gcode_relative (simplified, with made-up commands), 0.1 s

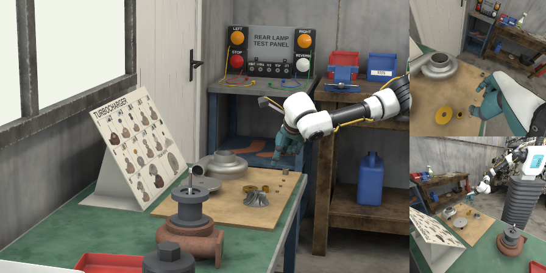R 304 -625 100, 27 -17 -95, -53 -85 0, 21, tips 15 21 125, 15 72 125, 7 43 74, -10 40 66, -22 39 59. Base. Camera 1022 1155 655, -26 -93 -25, -96 27 2

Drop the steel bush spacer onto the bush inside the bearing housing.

G91 G1 X-16.5 Y-17.6 Z-3.8 A-0.2 B-0.1 C-2.9 S21.6
